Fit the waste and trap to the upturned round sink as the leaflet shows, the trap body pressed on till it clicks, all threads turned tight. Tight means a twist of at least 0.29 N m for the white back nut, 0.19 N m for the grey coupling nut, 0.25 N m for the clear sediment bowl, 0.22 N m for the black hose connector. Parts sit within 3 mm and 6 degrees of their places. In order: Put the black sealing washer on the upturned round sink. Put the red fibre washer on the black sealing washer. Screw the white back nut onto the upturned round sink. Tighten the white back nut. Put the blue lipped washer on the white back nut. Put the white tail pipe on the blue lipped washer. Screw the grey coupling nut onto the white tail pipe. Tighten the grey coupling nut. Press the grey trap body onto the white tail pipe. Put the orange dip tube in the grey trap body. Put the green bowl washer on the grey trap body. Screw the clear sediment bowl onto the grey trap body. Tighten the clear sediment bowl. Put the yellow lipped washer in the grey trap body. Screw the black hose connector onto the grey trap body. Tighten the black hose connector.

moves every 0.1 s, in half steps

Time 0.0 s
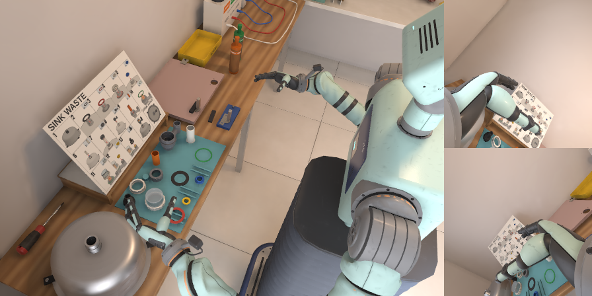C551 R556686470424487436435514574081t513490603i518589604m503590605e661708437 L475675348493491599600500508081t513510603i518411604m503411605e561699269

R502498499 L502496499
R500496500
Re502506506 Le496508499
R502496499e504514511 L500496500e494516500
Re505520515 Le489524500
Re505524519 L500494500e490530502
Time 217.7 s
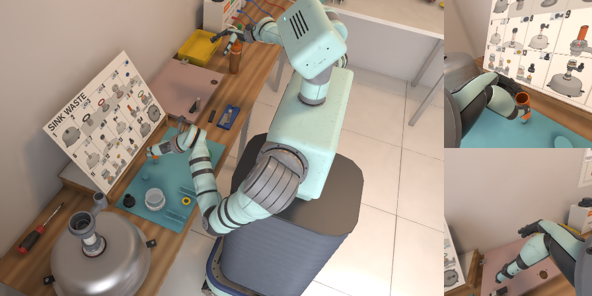C551 R516696536428558462453500588081t513490603i518589604m503590605e628693517 L459747445466577554584500554021t513478604i521444605m505444606e516729364

hold
hold
L497462486498498498500
L493424476496496498500
L492408470496494498500e505496524
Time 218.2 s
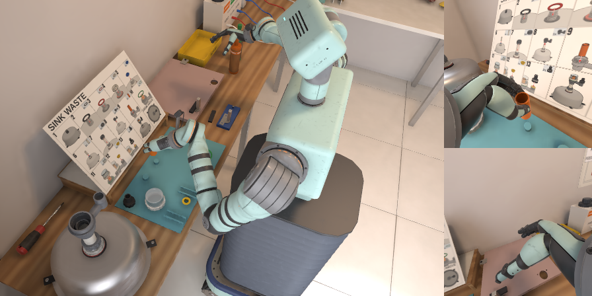C551 R516696536428558462453500588081t513490603i518589604m503590605e628693517 L458736441466578552583499555021t513478604i521444605m505444606e517729365

L490404467494494498500e500492532
L488402465494494498500e490486536
L486404461494492498500e474480531
L484406453492492498500e463476526
L481410447492494496500e463476524
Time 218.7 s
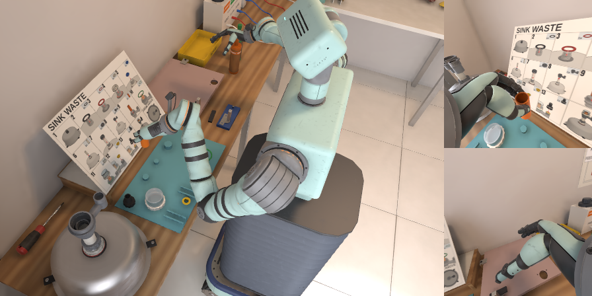C551 R516696536428558462453500588081t513490603i518589604m503590605e628693517 L455713432465582546580500560021t513478604i521444605m505444606e512725373

L477418439494494496500e465476520
L476426431494494498500e467478514
L474434423494494498500e473480515
L472442416494494498500e483482519
L469452410492492498500e491484522
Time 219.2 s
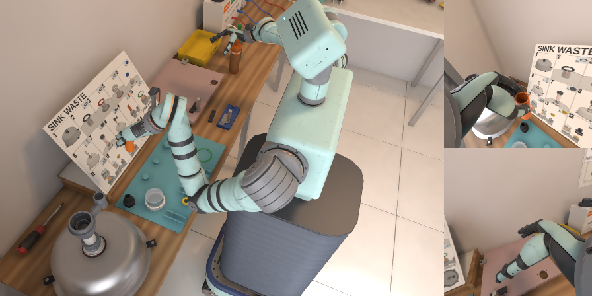C551 R516696536428558462453500588081t513490603i518589604m503590605e628693517 L447693410466585540577500564021t513478604i521444605m505444606e505720377

L469460408492492496500t501479493i498512496m500512495e491484522
L469468406494494496500e485484513
L467472404494494498500e478484503
L467474402492492498500e470482496
L467474402494492498500e464478492
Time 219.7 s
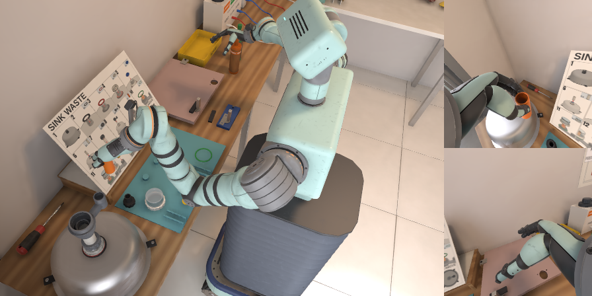C551 R516696536428558462453500588081t513490603i518589604m503590605e628693517 L438685384468589533573501568021t513478604i521445605m506444606e500715381

L465474402494492498500
L467476404494492496500
L467482402492494496500e459476474
L467490402492494498500e464482464
L469508410494494498500
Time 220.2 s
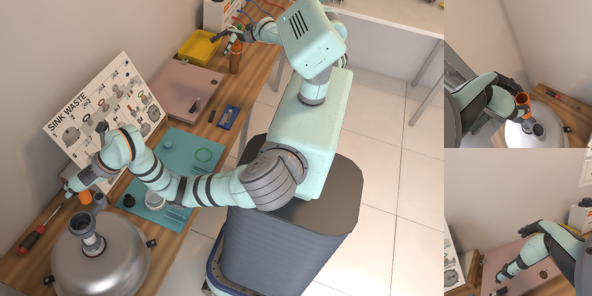C551 R516696536428557462453500588081t513490603i518589604m503590605e628693517 L430682361470591528570501571021t513478604i521445605m506444606e489708375

L474526423496494498500
L484542451496496498500
L497548480
L502530494
L502508498
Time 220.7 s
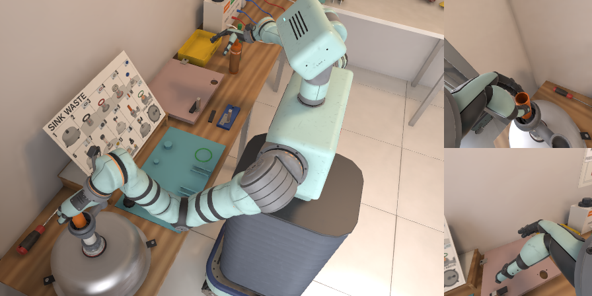C551 R516696535428558462453500588081t513490603i518589604m503590605e628693517 L426692350471593524568502573021t513478604i521445605m506444606e491715362

Lt503479493
hold
hold
L500504496500498498500
L502510498498498496500
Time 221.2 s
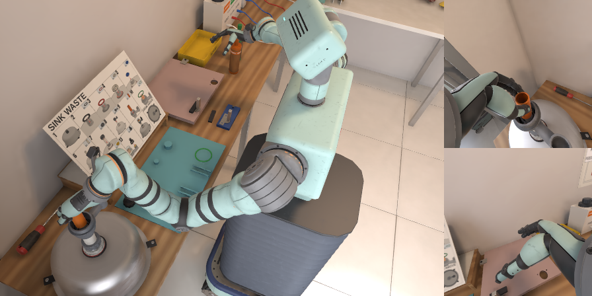C551 R516696535428558462453500588081t513490603i518589604m503590605e628693517 L426693350472593524567501574021t514478604i521445605m506444606e492715362

L502508498
L500504498500500498500
L500504498e503504488
L500504498e505506486
L502504496504500504500
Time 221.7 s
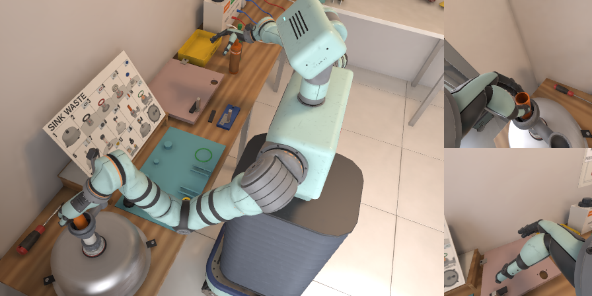C551 R516696536428558462453500588081t513490603i518589604m503590605e628693517 L426695350473593523567501574021t514478604i521445605m506444605e493716360

L506502492509500510500
L510502491513500515500
L510502491513500515500
L509502490513500513500
L509504490511500513500e524518463
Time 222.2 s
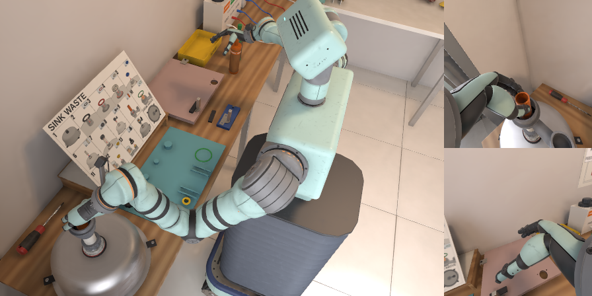C551 R516696536428558462453500588081t513490603i518589604m503590605e628693517 L427696349461586534567501574021t514478604i521445605m506444605e498721356

L506506494508500508500e522516457
L502508496
L500506496
hold
hold
L502498500t501484495i498508497m499509496
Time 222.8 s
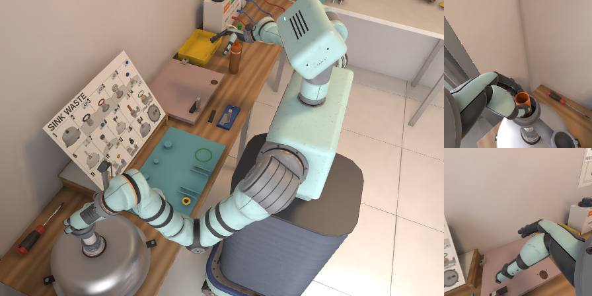C551 R516696536428558462453500588081t513490603i518589604m503590605e628693517 L428698348459584536567501574021t514478604i521445605m506445605e502723350

Lt500494499i499503499m500503499
Lt500501500i500499500m500499500
Lt500501500
Lt500501500i500498500m500498500
Lt500502500i500498500m500498500
Lt500505500i500494500m500493500
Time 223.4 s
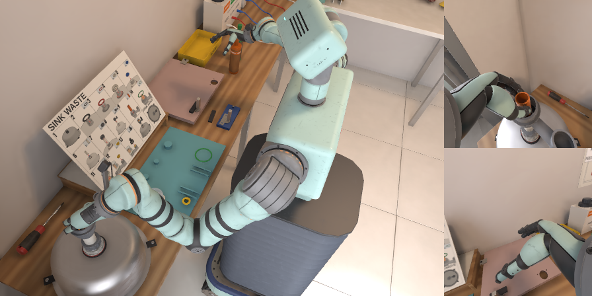C551 R516696536428558462453500588081t513490603i518589604m503590605e628693517 L428698348459584536567501574026t514481604i521442605m506442606e502723350

Lt499506500i500493500m500493500
Lt499504500i500495500
Lm499498500
hold
hold
L502494496
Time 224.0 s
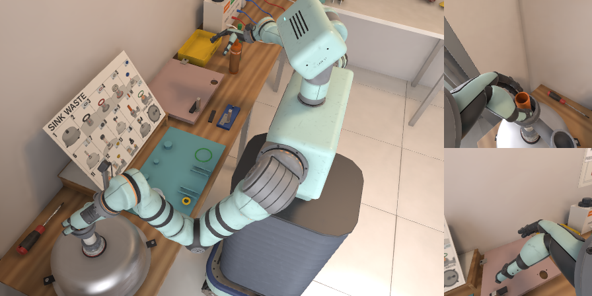C551 R516696535428558462453500588081t513490603i518589604m503590605e628693517 L428698348459584536567501574037t513486604i521436605m505435606e502723350

L509482490
L517468485e481490513
L521456479i499500500
L523454479
L515470487
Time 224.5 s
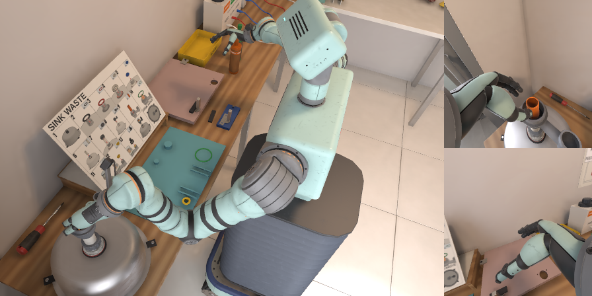C551 R516696535428558462453500588081t513490603i518589604m503590605e628693517 L432689345459584536567501574038t513486604i520436605m505435606e496719356

L506488494
hold
hold
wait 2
Li500498500m500501499
Lt500505501i499492502m499509496
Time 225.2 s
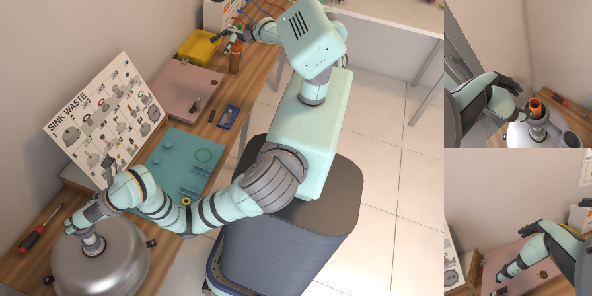C551 R516696536428558462453500588081t513490603i518589604m503590605e628693517 L432688344459584536567501574038t513486604i520435605m505436605e495718358

Lt500514501i497484501m499520483
Lt500521499i495479499m500525468
Lt500520498i495483497m501519464
Li496490498m501508477
Lm501503490
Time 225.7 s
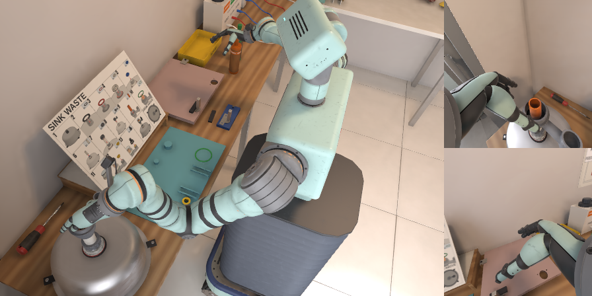C551 R516696535428558462453500588081t513490603i518589604m503590605e628693517 L432688344459584536567501574059t513510603i514412604m505463567e495718358

Lm500501495
Lm500500496
hold
L509488512498506498500t500495501i499510499
L524474537496518496500t500491500i499516491
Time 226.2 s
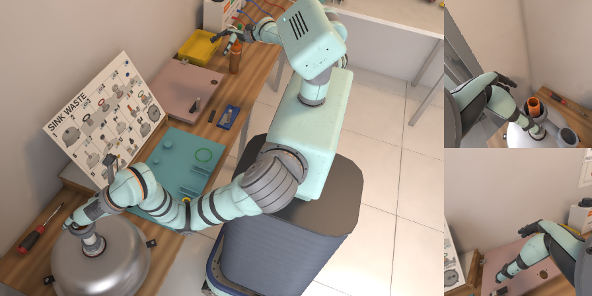C551 R516696535428558462453500588081t513490603i518589604m503590605e628693517 L434687346462585536570501571055t513508604i513417604m505463563e494717360

L535482562494526494500t500488495i500516488
L538510578490530491500t500487488i501511488
L538534584488530491500t500488487i501510494
L534546584490530493500t500489490i501510498e558544493
L530552582492532494500t501489496i501511500e554550457
